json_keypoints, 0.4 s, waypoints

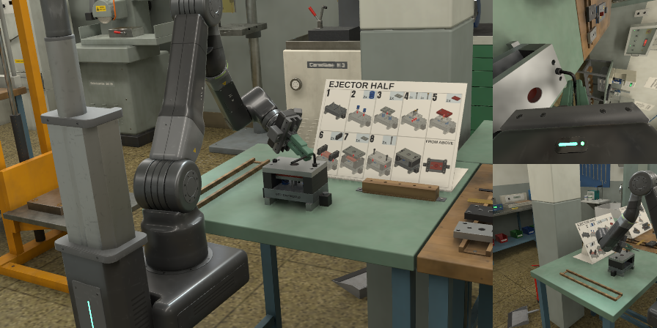R 441 -145 145, -28 -82 -49, -9 -49 87, 6. Base. Camera -932 -913 652, 78 54 -31, 55 -83 -8
{"arm": {"points": [474.5, -45.9, 204.4, 442.2, -138.7, 134.3, 439.8, -151.1, 156.5]}, "base": [0.0, 0.0, 0.000]}

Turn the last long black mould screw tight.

{"arm": {"points": [485.0, -46.8, 203.8, 444.1, -137.8, 136.5, 441.2, -147.2, 153.9]}}
